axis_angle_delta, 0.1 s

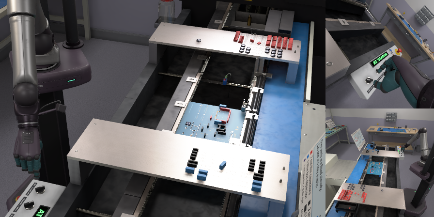R 580 -127 219, 0 1 -100, 96 -27 -1, 16, tips 15 25 124, 15 68 126, 6 44 74, -10 40 66, -21 39 60. Base. Camera 1718 -207 1196, -76 33 -57, 39 92 1

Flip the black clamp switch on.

position: 0.0 -0.2 -3.4; rotation: -0.59 -0.75 -0.29 0.3; gripper: 1.6; thumb: 0.0 0.0 0.1; index: 0.0 0.0 0.0; middle: 0.0 0.0 0.0; ring: 0.0 0.0 0.0; little: 0.0 0.0 -0.1
